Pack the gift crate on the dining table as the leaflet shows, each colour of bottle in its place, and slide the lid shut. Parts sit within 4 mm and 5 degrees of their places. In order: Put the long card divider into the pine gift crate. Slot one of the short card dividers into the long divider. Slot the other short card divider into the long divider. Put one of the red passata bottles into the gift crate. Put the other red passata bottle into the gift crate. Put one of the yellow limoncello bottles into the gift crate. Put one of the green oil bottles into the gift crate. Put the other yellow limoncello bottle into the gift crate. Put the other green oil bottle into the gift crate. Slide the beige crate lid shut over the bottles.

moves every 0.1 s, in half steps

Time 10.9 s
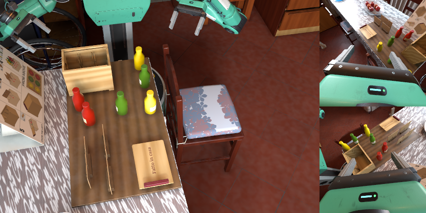C553 R387730504573565479471502404110e306765557 L530728521466558426415516551110e600767590

R501498503 L501498503
B501500496
B502499485
B504498471
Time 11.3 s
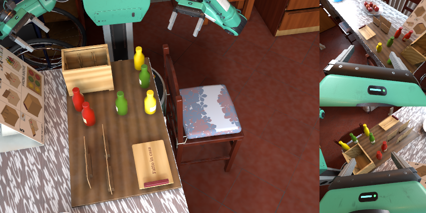C553 R384729505572565477468502405110e305765559 L527728518464558427417516553110e600767587

B506496457
B508495445
B510494435
B511494428
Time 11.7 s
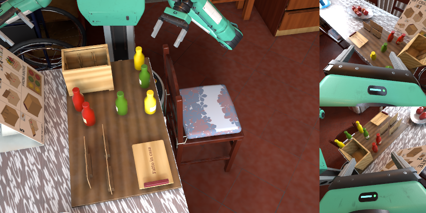C553 R363730513568565465453502412110e295765578 L506728503452558434427516566110e590767561

B511494424
B510493424
B510493427
B510494433
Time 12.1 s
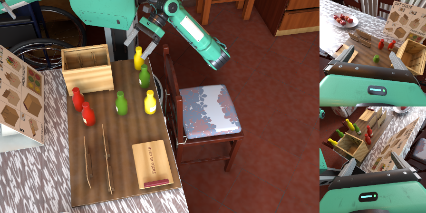C553 R338730530559565451435502424110e286765607 L476728489439558445443516580110e571767527

B509496441
B507496453
B505497467
B502498482
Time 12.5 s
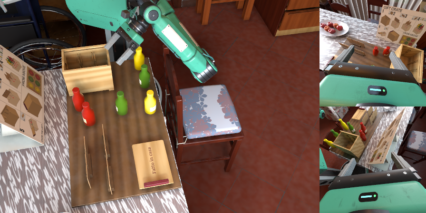C553 R326730541552565445426502433110e284765627 L458728483433558453453516587110e554767507

hold
hold
hold
hold
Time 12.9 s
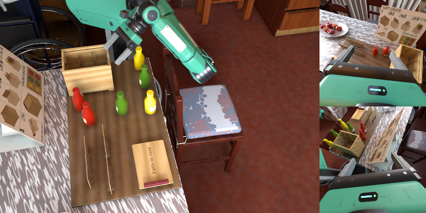C553 R326730542552565444426502433110e284765629 L457728483433558454454516587110e553767506

hold
hold
hold
L496514481510492499460
L489532458520484498460
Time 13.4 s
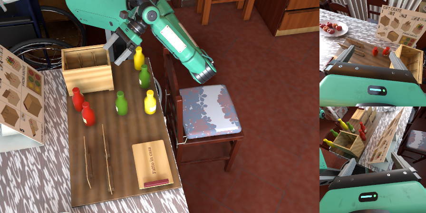C553 R326729542552565444426502433110e284765629 L457729482434559454452514587099e553767505

L485542441526478500460
L485544438528474501460
L484546435529472499474
L483544437527472498500
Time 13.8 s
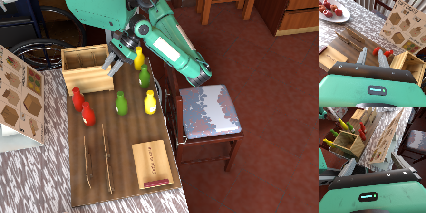C553 R326730542552565444426502433110e284765629 L453738468442569456437497578034e547769502

L483544437524472499500
L484544435524470499500
L486546437523470498500e454512480
L486546437523470498500
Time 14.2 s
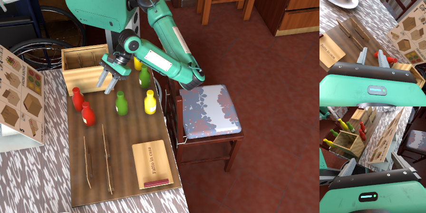C553 R326730542552565444426502433110e284765629 L450748455452577458422485561034e539771498

L484546435523468498500
L484544435521468497500
L484544435518466497500
L486542437517466496500
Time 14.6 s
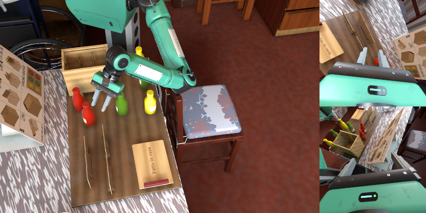C553 R326730542552565444426502433110e284765629 L446758441463585461410479539034e529772494

L485544438517466496500
L483544437517466496500e463482479
L484544435514464497500e465476477
L487540435514464497500e454484480
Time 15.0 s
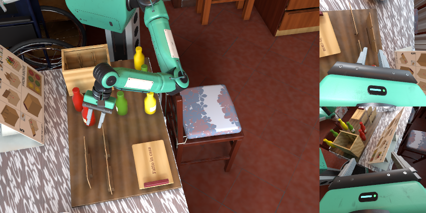C553 R326730542552565444426502433110e284765629 L442768427475590464403479513034e521769490

L486542437512464496500
L486540439510466495500
L491532451508472495500
L493520467504480498500
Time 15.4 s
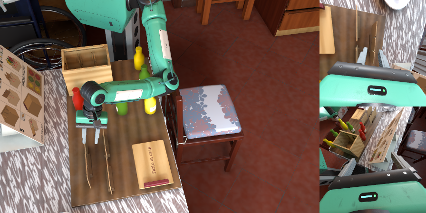C553 R326730542552565444426502433110e284765629 L439777415487594468402482488034e510767486

L496508483
L500502496500496500500
hold
L503498502
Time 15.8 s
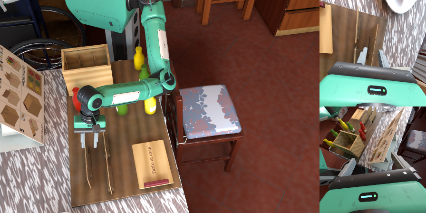C553 R326730542552565444426502433110e284765629 L439778413489594468403483483034e508767486

hold
hold
hold
L503496502
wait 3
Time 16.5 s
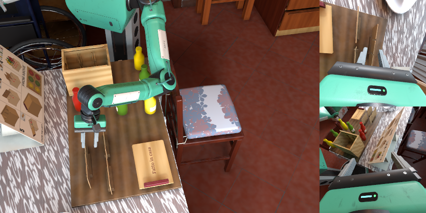C553 R326730542552565444426502433110e284765629 L439778413489594468403483483034e508767486

L496516495512500496500
L490532489524500492500
L484542485531500489500
L485542483531500489500
